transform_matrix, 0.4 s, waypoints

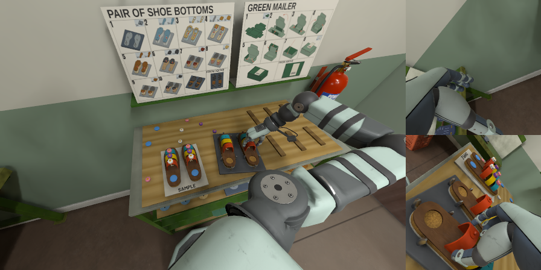R 244 -463 954, 1 1 -100, 60 80 1, 33, tips 12 8 105, 12 71 106, 5 37 56, -8 35 49. L 448 356 1106, 0 0 -100, -100 0 0, 81, tips 13 10 103, 18 -89 104, 3 -89 105, -11 -90 102. Base. Head -41 49. Camera 110 -53 1454, 49 -43 -76, -66 -75 0
right matrix: -0.797 0.604 0.005 0.244 0.604 0.797 0.008 -0.463 0.001 0.010 -1.000 0.954; gripper: 0.033; thumb: 0.012 0.008 0.105; index: 0.012 0.071 0.106; middle: 0.005 0.037 0.056; ring: -0.008 0.035 0.049
left matrix: 0.000 -1.000 -0.002 0.448 -1.000 0.000 0.000 0.356 0.000 0.002 -1.000 1.106; gripper: 0.081; thumb: 0.013 0.010 0.103; index: 0.018 -0.089 0.104; middle: 0.003 -0.089 0.105; ring: -0.011 -0.090 0.102
base: 0.000 0.000 0.000
head: -0.719 0.859

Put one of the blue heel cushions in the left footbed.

right matrix: -0.795 0.607 0.013 0.244 0.607 0.795 0.000 -0.463 -0.010 0.008 -1.000 0.954; gripper: 0.060; thumb: 0.012 -0.010 0.104; index: 0.013 0.089 0.104; middle: 0.005 0.037 0.062; ring: -0.008 0.034 0.055
left matrix: 0.000 -1.000 -0.001 0.448 -1.000 0.000 -0.002 0.356 0.002 0.001 -1.000 1.106
head: -0.714 0.858
